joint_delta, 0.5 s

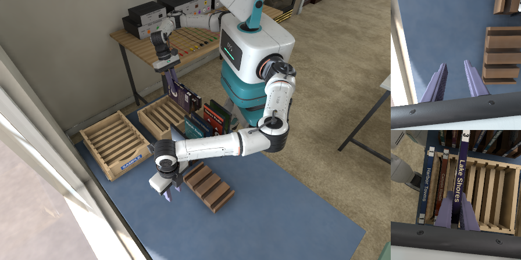R joints 78 47 -74 113 -79 84 -48, 381 -105 942, -15 35 -93, 92 39 0, 14. L joints 99 55 -104 69 -83 86 -46, 538 440 928, 0 0 -100, -85 -52 0, 38. Torso joints 353. Base. Camera 565 794 1693, -20 -61 -77, -95 32 -1

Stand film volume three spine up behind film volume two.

R467509490497480470482496 B500500500
